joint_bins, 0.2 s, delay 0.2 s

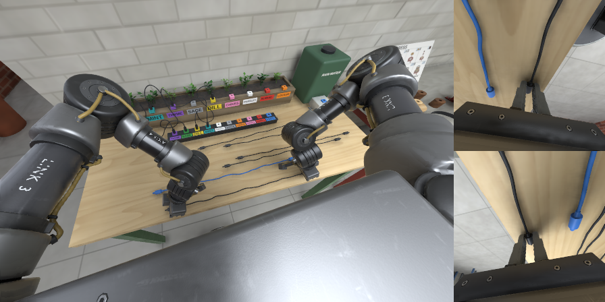R joints 92 43 -143 134 -76 -33 -84, 294 -445 15, -2 -42 -91, 100 -4 0, 15. L joints 91 -13 -131 119 -74 -3 -54, 321 136 16, 2 42 -91, -100 5 0, 14. Torso joints 745. Base. Camera 118 -22 629, 53 -17 -83, -31 -95 0

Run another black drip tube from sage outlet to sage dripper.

134 132 129 131 128 131 126 0 131 131 131 131 129 129 130 1 128 128 128 128
